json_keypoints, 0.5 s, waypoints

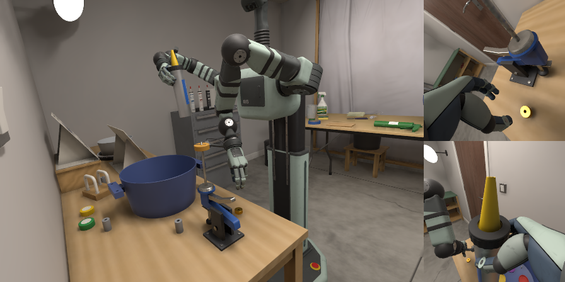R 401 -151 483, -39 66 -64, 87 50 -1, 46, tips 13 9 104, 17 67 105, 3 68 105, -11 64 102. L 386 163 117, 0 1 -100, -38 -92 -1, 44, tips 13 -11 104, 20 -68 105, 5 -67 105, -8 -34 52. Base. Camera 808 672 433, -54 -81 -24, -82 57 -10
{"right": {"points": [448.2, -231.0, 558.9, 372.7, -167.8, 482.9, 429.8, -134.8, 482.2], "thumb": [13.3, 9.0, 104.5], "index": [17.2, 67.4, 105.3], "middle": [3.1, 67.8, 105.2], "ring": [-10.5, 64.1, 102.2]}, "left": {"points": [386.9, 161.6, 237.2, 374.3, 133.3, 117.0, 398.6, 192.1, 117.4], "thumb": [12.5, -11.4, 104.0], "index": [19.7, -68.5, 105.0], "middle": [5.0, -66.8, 105.1], "ring": [-8.2, -33.6, 52.0]}, "base": [0.0, 0.0, 0.000]}

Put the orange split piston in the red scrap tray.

{"right": {"points": [448.4, -231.2, 559.6, 379.1, -164.3, 483.4, 423.7, -138.6, 482.8], "thumb": [14.7, 32.1, 100.4], "index": [17.4, 56.3, 104.2], "middle": [3.3, 59.6, 103.3], "ring": [-10.8, 61.9, 101.3]}, "left": {"points": [398.1, 161.3, 412.7, 378.9, 125.3, 292.6, 416.4, 198.3, 292.8], "thumb": [12.4, -1.9, 104.0], "index": [19.6, -77.4, 105.1], "middle": [5.4, -76.8, 105.1], "ring": [-8.6, -33.7, 54.6]}, "base": [0.0, 0.1, 0.000]}
